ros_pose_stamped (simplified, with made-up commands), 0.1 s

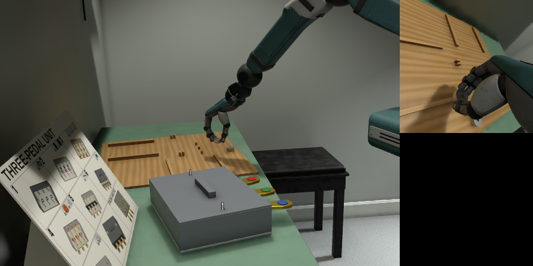R 596 404 860, 0 0 -100, 81 58 0, 20, tips 16 28 124, 23 63 125, 7 63 125. Base. Camera -713 863 1261, 92 -28 -27, -30 -95 -4
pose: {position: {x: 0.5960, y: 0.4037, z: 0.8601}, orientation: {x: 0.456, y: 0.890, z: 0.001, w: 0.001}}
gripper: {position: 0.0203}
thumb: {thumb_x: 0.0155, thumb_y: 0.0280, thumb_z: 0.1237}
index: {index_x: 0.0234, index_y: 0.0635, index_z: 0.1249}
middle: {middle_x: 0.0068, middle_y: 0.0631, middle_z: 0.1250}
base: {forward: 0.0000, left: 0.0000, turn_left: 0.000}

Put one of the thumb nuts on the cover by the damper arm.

pose: {position: {x: 0.5491, y: 0.4350, z: 0.8699}, orientation: {x: 0.421, y: 0.907, z: 0.001, w: 0.001}}
gripper: {position: 0.0056}
thumb: {thumb_x: 0.0161, thumb_y: 0.0399, thumb_z: 0.1203}
index: {index_x: 0.0225, index_y: 0.0578, index_z: 0.1232}
middle: {middle_x: 0.0065, middle_y: 0.0572, middle_z: 0.1226}
base: {forward: -0.0002, left: 0.0000, turn_left: 0.000}
